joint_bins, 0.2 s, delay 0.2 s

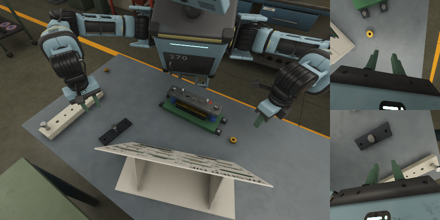R joints 145 56 -109 99 -75 91 -7, 514 -333 136, -1 0 -100, 74 -67 0, 36. L joints 136 64 -93 116 -79 97 -86, 446 319 131, 0 0 -100, -67 74 0, 37. Torso joints 377. Base. Camera 855 52 650, -59 -15 -79, -22 98 -2

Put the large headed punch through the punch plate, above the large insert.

122 129 129 99 123 130 98 92 128 128 128 128 128 128 128 85 128 128 128 128
